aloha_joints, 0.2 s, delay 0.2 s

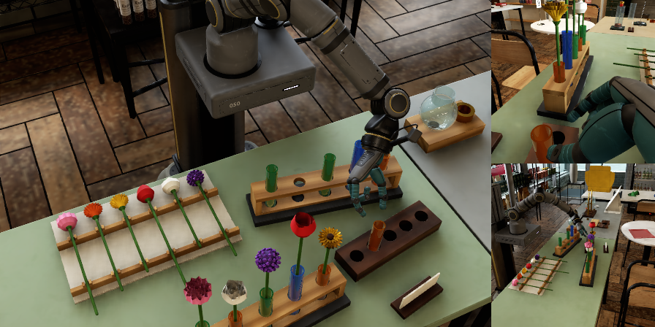R joints -3 46 26 88 92 -65 0, 625 70 124, 70 0 -72, 1 -100 0, 20, tips 13 17 105, 13 62 105, 5 37 62. Torso joints 492. Base. Camera 1194 -455 1102, -60 26 -75, 40 92 0
[-0.060, 0.809, 0.448, 1.538, 1.605, -1.133, -0.008, 0.25, 0.013, 0.017, 0.105, 0.013, 0.062, 0.105, 0.005, 0.037, 0.062, 0.492, 0.000, 0.000, 0.000]

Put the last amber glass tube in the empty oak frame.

[-0.084, 0.930, 0.423, 1.402, 1.581, -1.120, -0.031, 0.25, 0.012, 0.016, 0.105, 0.012, 0.062, 0.105, 0.005, 0.037, 0.062, 0.492, 0.000, 0.000, 0.000]
